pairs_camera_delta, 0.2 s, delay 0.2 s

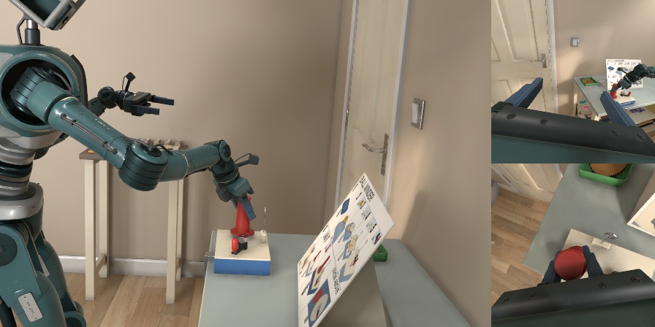R 2 137 1529, 38 79 48, 58 20 -79, 36. L -279 -193 1870, 95 18 -25, -29 35 -89, 110. Base. Camera 1363, 5 -98 -21

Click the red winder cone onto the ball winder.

R: position x=-1 y=+9 z=+3 rotation rx=+0.2 ry=+0.0 rz=+0.0 grip=-13 | L: position x=+0 y=+0 z=+0 | base forward=+0 left=+0 turn_left=+0.0
